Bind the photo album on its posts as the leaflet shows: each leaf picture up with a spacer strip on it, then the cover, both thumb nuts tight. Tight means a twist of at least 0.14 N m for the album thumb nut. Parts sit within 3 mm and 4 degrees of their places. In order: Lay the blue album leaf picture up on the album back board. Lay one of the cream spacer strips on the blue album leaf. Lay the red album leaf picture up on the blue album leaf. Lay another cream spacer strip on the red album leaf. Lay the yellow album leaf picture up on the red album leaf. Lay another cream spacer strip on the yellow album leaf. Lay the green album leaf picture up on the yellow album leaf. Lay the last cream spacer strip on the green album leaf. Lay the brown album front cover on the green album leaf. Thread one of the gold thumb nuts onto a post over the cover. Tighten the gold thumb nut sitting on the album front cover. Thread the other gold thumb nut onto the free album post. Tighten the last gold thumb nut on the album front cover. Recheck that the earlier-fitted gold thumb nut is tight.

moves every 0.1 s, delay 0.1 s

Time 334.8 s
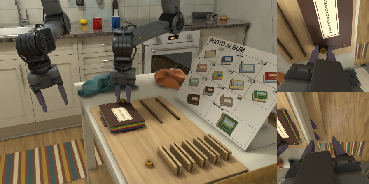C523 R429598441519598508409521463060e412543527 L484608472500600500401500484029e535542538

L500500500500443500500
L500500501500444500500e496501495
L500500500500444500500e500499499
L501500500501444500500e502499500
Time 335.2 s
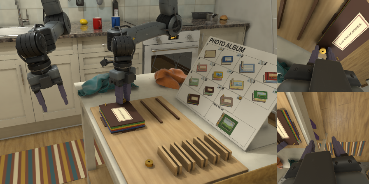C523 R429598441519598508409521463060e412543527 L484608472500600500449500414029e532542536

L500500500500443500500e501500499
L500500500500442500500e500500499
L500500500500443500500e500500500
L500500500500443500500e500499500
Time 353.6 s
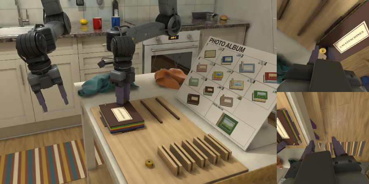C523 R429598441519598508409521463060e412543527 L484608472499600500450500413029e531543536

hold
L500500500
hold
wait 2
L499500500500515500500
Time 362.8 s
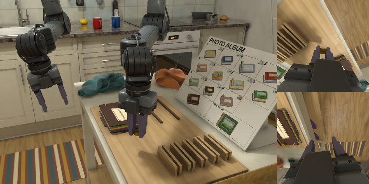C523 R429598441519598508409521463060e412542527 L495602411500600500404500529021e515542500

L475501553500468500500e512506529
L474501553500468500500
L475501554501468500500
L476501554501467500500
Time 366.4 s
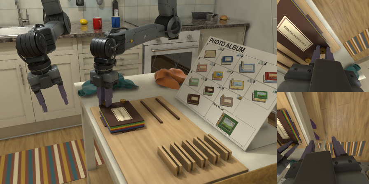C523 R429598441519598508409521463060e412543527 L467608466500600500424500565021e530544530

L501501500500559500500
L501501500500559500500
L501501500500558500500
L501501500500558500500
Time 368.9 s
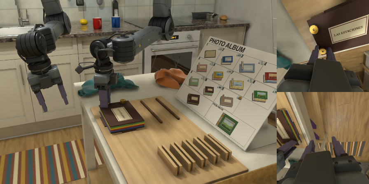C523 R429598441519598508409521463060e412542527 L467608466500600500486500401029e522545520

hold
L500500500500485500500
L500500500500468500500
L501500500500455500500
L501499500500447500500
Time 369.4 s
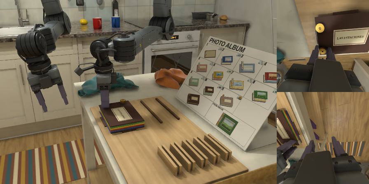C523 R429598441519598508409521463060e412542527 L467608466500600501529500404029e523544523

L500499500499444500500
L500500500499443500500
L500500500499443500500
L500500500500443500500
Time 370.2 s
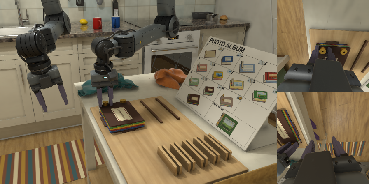C523 R429598441519598508409521463060e412542527 L468608466500600500589500545029e529544530

L500500500500443500500
L500500500500444500500
L500500500500444500500
L500500500500444500500
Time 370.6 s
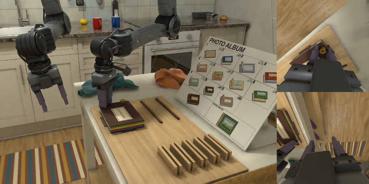C523 R429598441519598508409521463060e412542527 L468608466500600500523500597029e530543531

L500499500500443500500
L500499500500443500500
L500500500500444499500
L500501499500444499500e495502490
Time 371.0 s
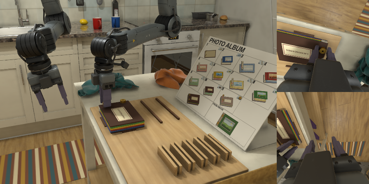C523 R429598441519598508409521463060e412542527 L468608466500600500440500580029e530543529

L500500499500443500500
L500499501500443500500
L501500501500443500500
L500500499500444500500
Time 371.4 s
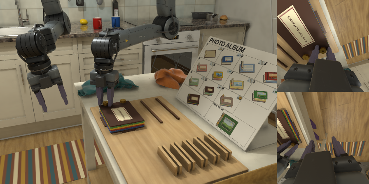C523 R429598441519598508409521463060e412542527 L468608466500600500400500504029e527544527

L499500499500444500500
L500500500500444499500
L500500500500443499500e496501492
L500500500500443500500e499500497
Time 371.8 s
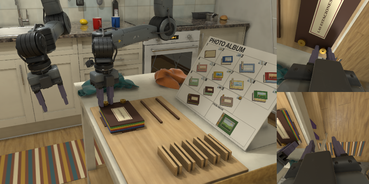C523 R429598441519598508409521463060e412542527 L467608466500600500432500427029e524544523

L501500500500443500500e500500499
L500500500500443500500e501500500
L500500500500444500500e501500501
L500500500500444500500e501500501
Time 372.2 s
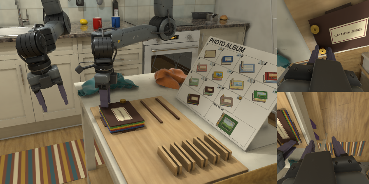C523 R429598441519598508409521463060e412542527 L468608466500600500513500401029e524544523

L500500500500443500500e500500500
L500500500500443500500e499501500
L500499500500443500500e499501499
L500499500500444500500e497501498
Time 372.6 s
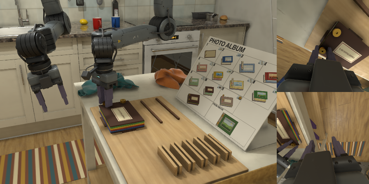C523 R429598441519598508409521463060e412542527 L468608466500600500578500437029e524544523

L500500500500452500500
L500500500500462500471e497501498
L500500500500478500500
hold
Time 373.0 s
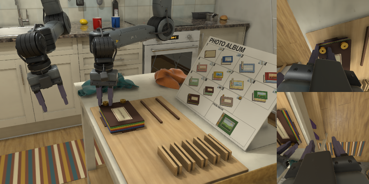C523 R429598441519598508409521463060e412542527 L468608466500600500600500500028e522545522

hold
hold
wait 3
L500500499500516500500
L500500499500533500500
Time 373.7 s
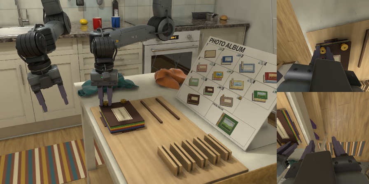C523 R429598441519598508409521463060e412542527 L468608466500600500600500497021e523545522

L500500500499545500500
L500500500499553500500
L500500500500556500500
L500500500500557500500
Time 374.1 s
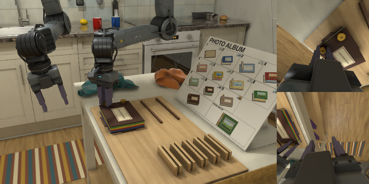C523 R429598441519598508409521463060e412542527 L468608466500600500580500440021e526544525

L500500500500558500500
L500500500500557500500
L500500500500556500500
L500500500500557500500
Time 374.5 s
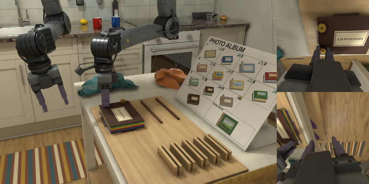C523 R429598441519598508409521463060e412542527 L468608466500600500505500400021e529544528

L500500500500557500500
L500500500500557500500
L500500500500556500500
L501500500500556500500
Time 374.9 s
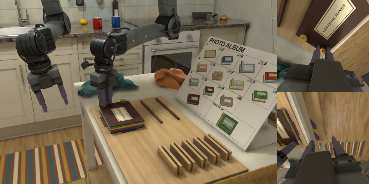C523 R429598441519598508409521463060e412542527 L468608466500600500420500440021e531543530

L501500500500557500500
L500500500500557500500
L500500500500557500500
L500500500500557500500
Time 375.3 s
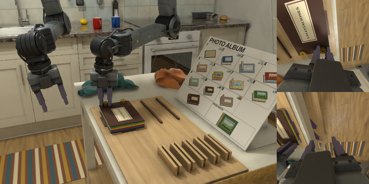C523 R429598441519598508409521463060e412542527 L468608466500600500403500523021e530543530

L500500500500557500500
L500500500500556500500
L500500500500556500500e492502492
L500500500500557500500
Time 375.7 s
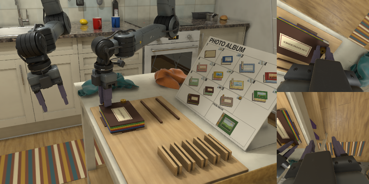C523 R429598441519598508409521463060e412542527 L468608466500600500455500589021e527544529

L500500499500557500500
L500500499500557500500
L500500499500556500500
L500500499500556500500e495501492
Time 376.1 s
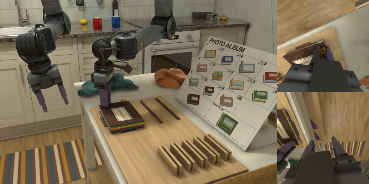C523 R429598441519598508409521463060e412543527 L468608466500600500540500591021e524544524

L500500499500557500500e498500496
L500500500500557500500e501500498
L500500500500556500500e501500499
L500500500500557500500e501501500
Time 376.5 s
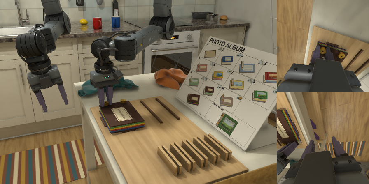C523 R429598441519598508409521463060e412542527 L468608466500600500592500538021e523544523

L500500500500557500500e500501499
L500500500500557500500e501501500
L500500500500557500500e501500500
L500500500500557500500e501500499
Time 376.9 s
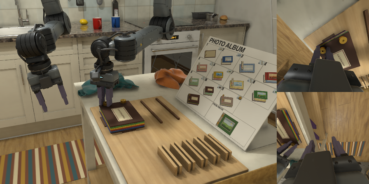C523 R429598441519598508409521463060e412542527 L468608466500600500583500445021e523544523

L500500500500557500500e500501497
L500500500500556500500e498501496
L500500500500549500500
L500500500500538500510e499500496
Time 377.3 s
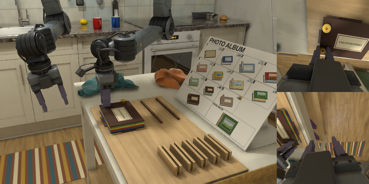C523 R429598441519598508409521463060e412542527 L468608466500600500513500401021e522545521

L500500499500521500509
L500500500500507500500
hold
hold
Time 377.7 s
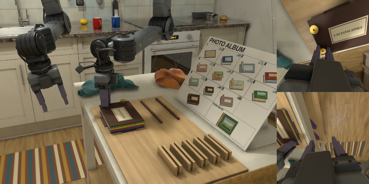C523 R429598441519598508409521463060e412542527 L468608466500600500486500401030e522544521

hold
hold
hold
L500500500500485500500
L500500500500468500500
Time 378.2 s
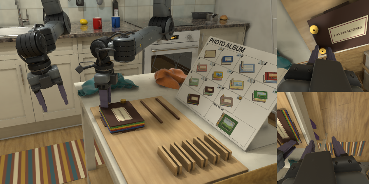C523 R429598441519598508409521463060e412542527 L468608466500600500489500401030e522544521

L500500501500455500500
L500500500500447500500
L500500500500445500500
L500500500499445500500
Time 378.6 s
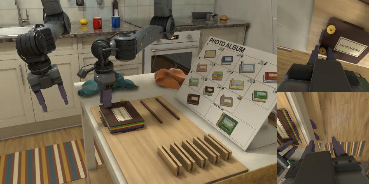C523 R429598441519598508409521463060e412542527 L468608466500600501566501425030e525544526

L500500500499444500500
L501500500500444500500
L500500500500444500500
L500500500499444500500
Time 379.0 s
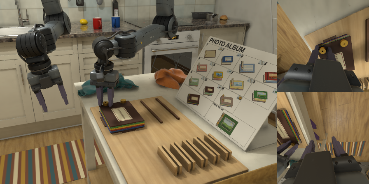C523 R429598441519598508409521463060e412542527 L468608466500600501600500501030e528544530

L500500500499444500500
L500500500500444500500
L500500500500445500500
L500500500500445500500
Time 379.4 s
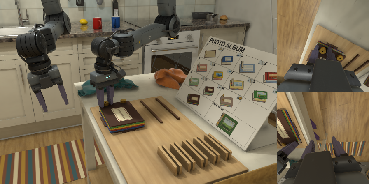C523 R429598441519598508409521463060e412542527 L468608466500600500564500577030e530543531

L500500499500444500500
L500500500500444500500
L500500500500444499500
L500500500500444499500
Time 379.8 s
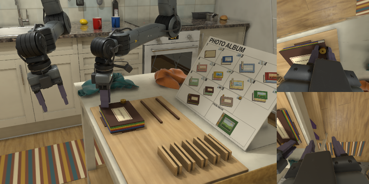C523 R429598441519598508409521463060e412542527 L468608466500600500494500600030e530543531

L500500500500444500500
L500500500500445500500
L499500500500445500500
L500500499500444500500
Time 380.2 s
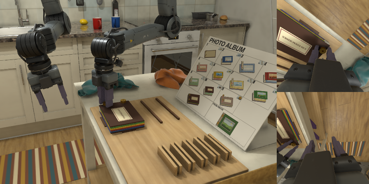C523 R429598441519598508409521463060e412542527 L468608466500600500414500552030e529544529

L500500500500444500500e492502490
L500500500500444500500
L499499500500444500500
L500500500500444499500
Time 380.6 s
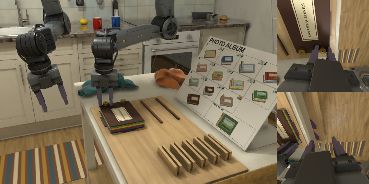C523 R429598441519598508409521463060e412543527 L468608466499600500405499468030e525544525

L500500500500444499500e493500492
L500500500500445500500e496500498
L501501501500445500500e499500500
L501501500500444500500e501501499
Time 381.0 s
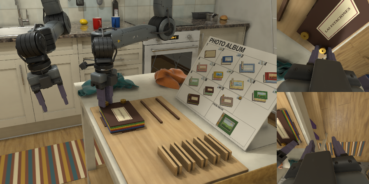C523 R429598441519598508409521463060e412542527 L468608466500600500462500407030e523544523

L500500499500444500500e501500499
L500499500500444500500e501500500
L500500500500444500500e500500501
L500500500500443500500e500500501
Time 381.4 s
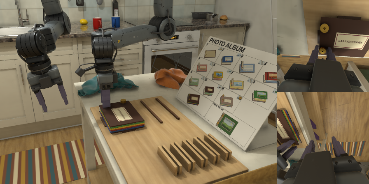C523 R429598441519598508409521463060e412542527 L468608466500600500545500411030e523544523

L500500500500443500500e500500500
L500500500500445500500e498500499
L500500500500452500500
L499500500500462500470e498500499
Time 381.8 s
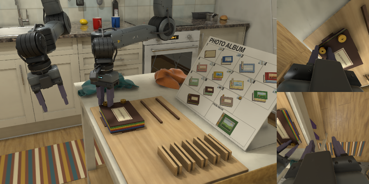C523 R429598441519598508409521463060e412542527 L468608466500600500596500472030e522544523

L499500500500479500500
hold
L500500500500499500500
hold
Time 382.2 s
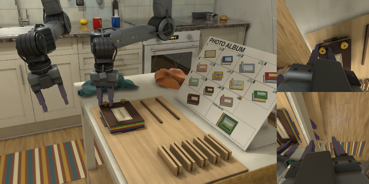C523 R429598441519598508409521463060e412542527 L468608466500600500600500491023e522544523

hold
hold
hold
L500500500500516500500
L500500500500533500500
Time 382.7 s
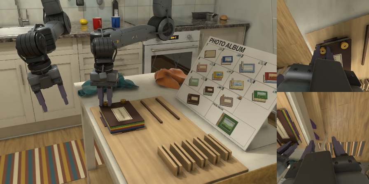C523 R429598441519598508409521463060e412542527 L468608466500600500598500481021e523544523

L500500500500545500500
L500500500500552500500
L500500500500555500500
L500500500500556500500
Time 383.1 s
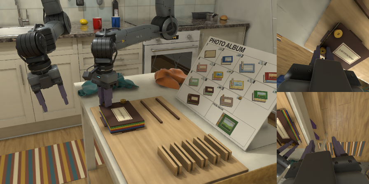C523 R429598441519598508409521463060e412542527 L468608466500600500558500419021e527544526

L500500500500556500500
L500500500500556500500
L500500500500556500500
L500500500500556500500
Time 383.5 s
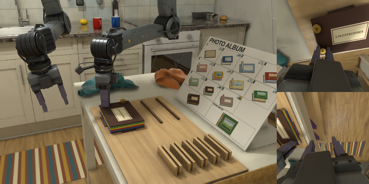C523 R429598441519598508409521463060e412542527 L468608466500600500475500403021e530544529

L500500500500555500500
L500500500500556500500
L501500500500556500500
L501500500500556500500
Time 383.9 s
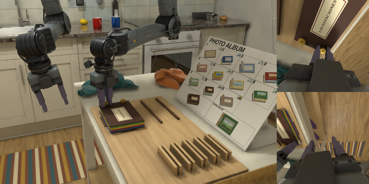C523 R429598441519598508409521463060e412542527 L468608466500600500410500455021e531543530

L500500500500556500500
L500500500500556500500
L500500500500556500500
L500500500500556500500
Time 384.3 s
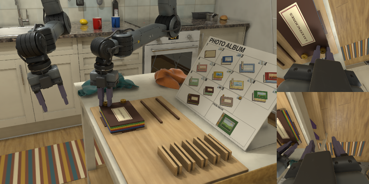C523 R429598441519598508409521463060e412542527 L468608466500600500408500539021e530543530

L500500500500556500500
L500500499500556500500
L500500499500555500500
L500500499500556500500e491502490
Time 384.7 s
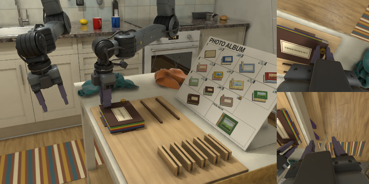C523 R429598441519598508409521463060e412542527 L468608466500600500470500595021e528544529

L500500499500556500500
L500500499500556500500
L500500500500556500500
L500500499500556500500e496501492
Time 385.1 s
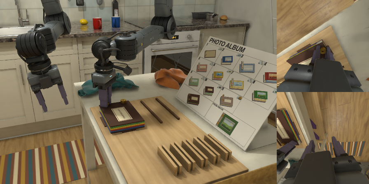C523 R429598441519598508409521463060e412542527 L468608466500600500553500585021e524544524

L500500499500556500500e499500497
L500500499500556500500e500500499
L500500499500556500500e500501499
L500500500500556500500e500501499
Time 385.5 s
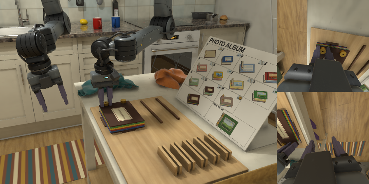C523 R429598441519598508409521463060e412542527 L468608466500600500599500515021e524544523

L500500500500556500500e501501499
L500500500500556500500e501500500
L500500499500557500500e501500500
L500500500500557500500e501500499
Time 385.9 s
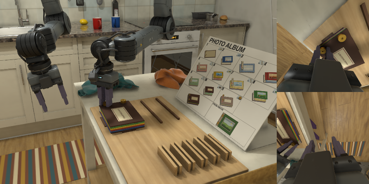C523 R429598441519598508409521463060e412542527 L468608466500600500576500435021e524544523

L500500500500556500500e500501497
L500500500500555500500e498501496
L500500500500548500500
L500500500500538500510e499500496
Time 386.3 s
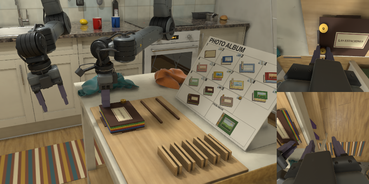C523 R429598441519598508409521463060e412542527 L468608466500600500505500400021e523545521

L500500500500521500509
L500500500
L500500500500501500500
hold
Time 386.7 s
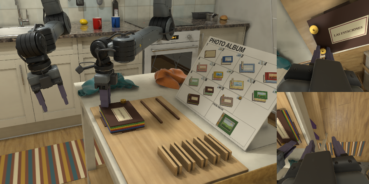C523 R429598441519598508409521463060e412542527 L468608466500600500486500401029e523545520

hold
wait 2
L500500500500484500500
L500500500500467500500
L500500500500456500500
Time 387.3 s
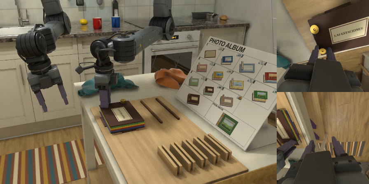C523 R429598441519598508409521463060e412542527 L468608466500600500503500400030e523545522

L500500500500448500500
L500499500499445500500
L500500501499445500500
L500500500500444500500
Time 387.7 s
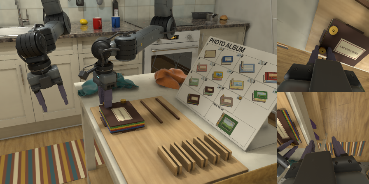C523 R429598441519598508409521463060e412542527 L468608466500600500573500432030e526544527

L500500500500444500500
L499500500499445500500
L500500500499445500500
L501500500500445500500
